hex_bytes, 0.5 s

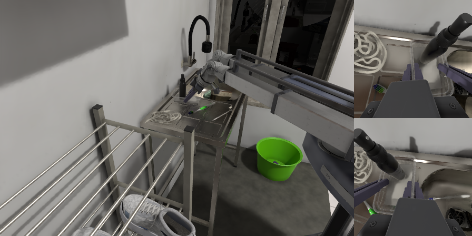R 71 581 1178, -59 81 0, 26 18 95, 7. L 43 580 1092, -52 80 29, 26 -18 95, 8. Camera 1387, -1 54 84, 100 1 0

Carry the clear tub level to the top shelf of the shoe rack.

947796613824820807EF694A86262A800800800E73
